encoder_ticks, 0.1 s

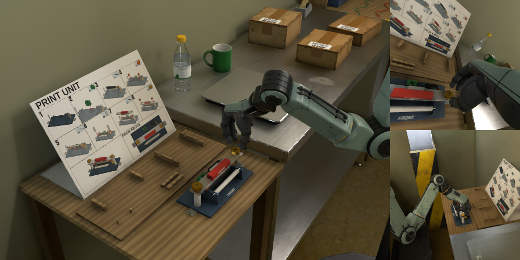R joints 7 2 124 -36 -105 51, 485 -159 71, 1 -2 -100, 28 -96 2, 24, tips 14 35 148, 31 76 149, 7 80 151, -13 50 69. Torso joints 718. Base. Camera 815 840 813, -17 -81 -56, -98 22 -2
2127,2073,3459,1640,849,2626,24,14,35,148,31,76,149,7,80,151,-13,50,69,718,0,0,2048

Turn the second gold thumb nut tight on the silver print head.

2137,2055,3514,1668,884,2547,42,19,25,149,32,87,150,8,89,151,-13,49,74,718,0,0,2048
